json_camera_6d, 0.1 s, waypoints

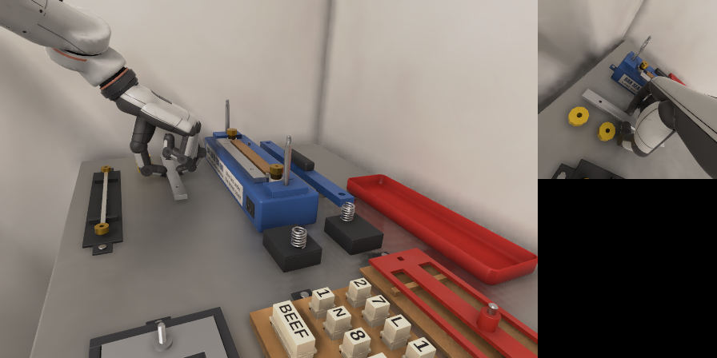R -197 -4 698, -5 93 37, 92 -10 37, 6, tips 24 46 154, 25 84 156, 9 64 89, -14 61 79, -31 60 72. Base. Camera 266, 5 -93 -38
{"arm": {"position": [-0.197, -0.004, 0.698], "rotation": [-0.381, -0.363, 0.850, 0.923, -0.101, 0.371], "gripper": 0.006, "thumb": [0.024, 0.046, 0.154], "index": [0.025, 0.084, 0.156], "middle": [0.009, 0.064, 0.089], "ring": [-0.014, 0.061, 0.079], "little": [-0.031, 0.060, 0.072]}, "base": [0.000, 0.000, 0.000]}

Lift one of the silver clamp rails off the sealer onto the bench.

{"arm": {"position": [-0.198, -0.003, 0.698], "rotation": [-0.381, -0.368, 0.849, 0.923, -0.097, 0.372], "gripper": 0.000, "thumb": [0.025, 0.058, 0.150], "index": [0.027, 0.073, 0.151], "middle": [0.009, 0.064, 0.089], "ring": [-0.014, 0.062, 0.079], "little": [-0.030, 0.059, 0.073]}, "base": [0.000, 0.000, -0.001]}
